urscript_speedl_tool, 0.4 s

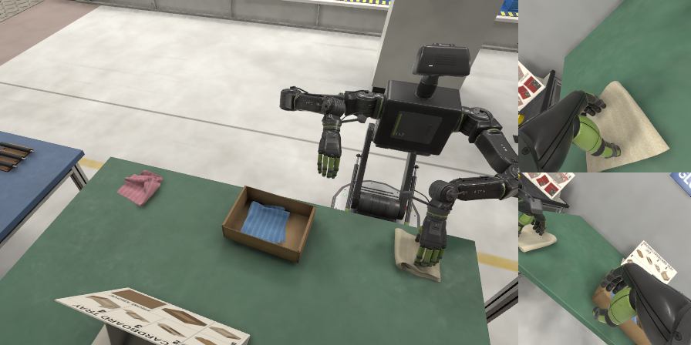R 243 848 795, -3 97 -25, -13 -26 -96, 40, tips 15 19 125, 21 74 126, 4 74 126, -12 75 121, -27 77 109. L 521 997 559, 0 100 0, 29 0 96, 76, tips 14 -1 125, 21 -94 126, 4 -92 126, -12 -91 122, -28 -91 108. Base. Camera 1014, -1 73 68, 100 2 0

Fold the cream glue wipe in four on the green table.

speedl(in_tool([0.000, 0.000, 0.000, 0.00, 0.00, 0.00]), a=5) # right
rq_move(149) # right
set_thumb([0.000, 0.000, 0.000]) # right
set_index([0.000, 0.000, 0.000]) # right
set_middle([0.000, 0.000, 0.000]) # right
set_ring([0.000, 0.000, 0.000]) # right
set_little([0.000, 0.000, 0.000]) # right
speedl(in_tool([0.000, 0.000, 0.000, 0.00, 0.00, 0.00]), a=5) # left
rq_move(0) # left
set_thumb([0.002, 0.011, -0.003]) # left
set_index([0.000, -0.005, -0.001]) # left
set_middle([-0.001, -0.014, -0.003]) # left
set_ring([0.000, -0.008, 0.001]) # left
set_little([0.000, -0.012, -0.005]) # left
set_base([0.000, 0.000, 0.000])
